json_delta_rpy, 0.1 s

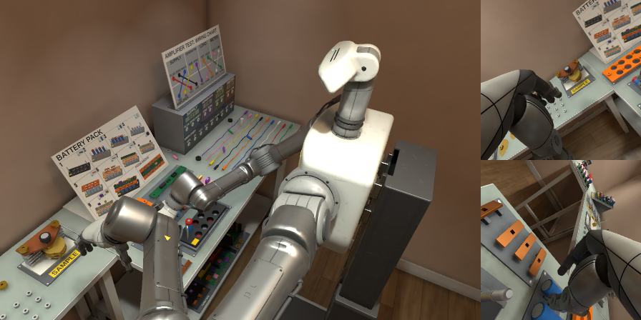R 553 165 47, 40 3 -91, 3 100 5, 19, tips 15 26 134, 16 76 135, 7 47 80, -11 44 71. L 464 402 292, 0 0 -100, -100 0 0, 104, tips 9 10 133, 25 -112 135, 7 -113 135, -11 -113 131. Base. Camera -19 739 1013, 33 -71 -62, -89 -46 5

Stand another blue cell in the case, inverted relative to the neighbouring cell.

{"right": {"position": {"x": 1.3, "y": -0.3, "z": -4.2}, "grip": 0.16, "thumb": {"thumb_x": 0.9, "thumb_y": 2.0, "thumb_z": 0.0}, "index": {"index_x": 0.2, "index_y": -2.6, "index_z": 0.1}}}
